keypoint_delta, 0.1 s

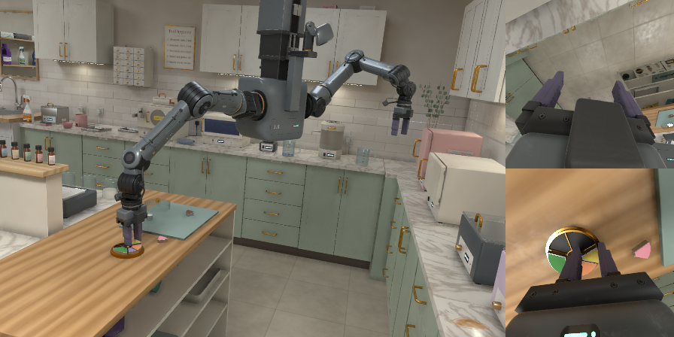R -372 594 1324, 2 100 8, 55 -7 83, 32. L 727 227 1960, 0 100 0, -71 0 -71, 94. Base. Camera 1506, 2 23 97, 100 -8 0

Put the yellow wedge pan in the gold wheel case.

R500503500517498526483502474 L500500500 B500500500
